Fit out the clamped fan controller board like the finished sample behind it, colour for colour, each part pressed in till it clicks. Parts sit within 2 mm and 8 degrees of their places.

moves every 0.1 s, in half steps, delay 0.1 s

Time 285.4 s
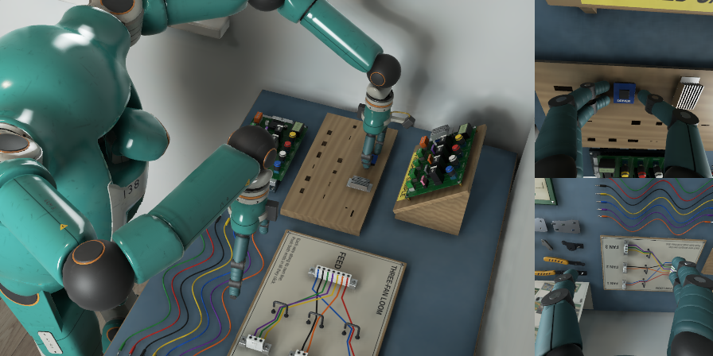C543 R505771496500600500524500597126t500425646i512574647m488574647e456721441 L576827628501600499466500406038t500528645i512473646m488472646e512739655

Lt500496500
Lt500496500i500504500m500504500
Lt500496500i500504500m500504500
Lt500496500
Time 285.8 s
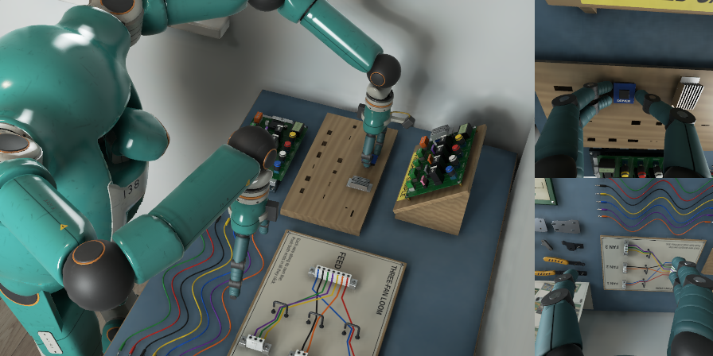C543 R505771496500600500524500597126t500425646i512574647m488574647e456721441 L576827628501600499466500406030t500524645i512477646m488476646e512739655

Lt500496500i500504500m500504500
Lt500501500i500499500
Lt500487495i500509497m500509497
Lt500473488i500520493m500519493
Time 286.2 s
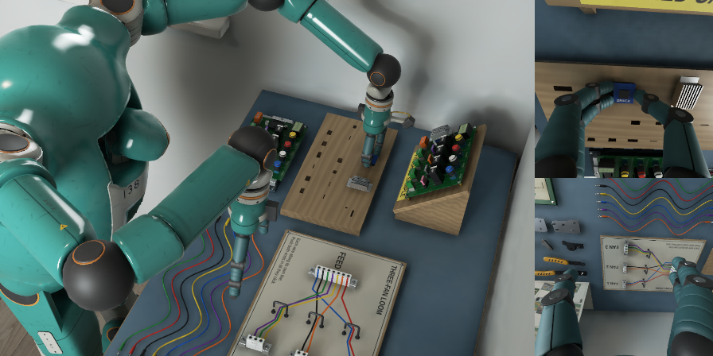C543 R505771496500600500524500597126t500425646i512574647m488574647e456721441 L576827628501600499466500406027t500523645i512478646m488478646e512739655

Lt500463479i500529487m500527488
Lt500466480m500527488
Lt500474485i500523490m500522491
Li500523490m500522491
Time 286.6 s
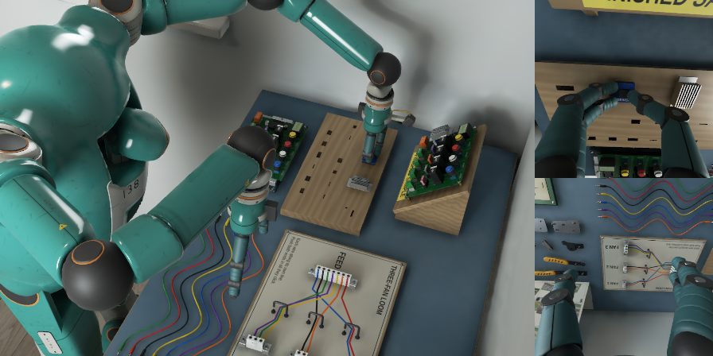C543 R504771496500600500524500597126t500425646i512574647m488574647e456721441 L576826628502600499467500406012t500513642i512484644m488484644e512739655

Lt500473484m500523490
hold
L497506501
L497500501
L497494501
L499488502
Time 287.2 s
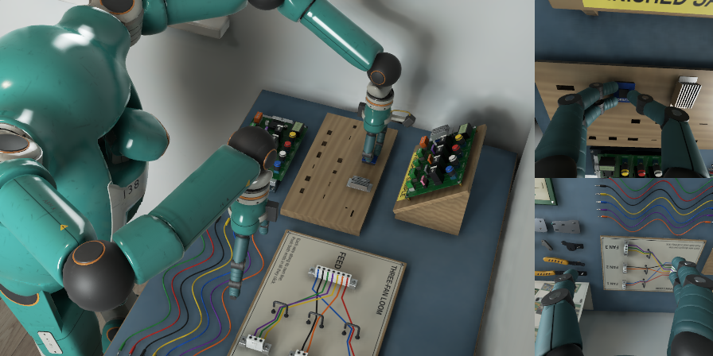C543 R505771496500600500524500597126t500425646i512574647m488574647e456721441 L576826628501600500466500406011t500513642i512484645m488484645e512738655

L500482500
L500484500
hold
L500498500
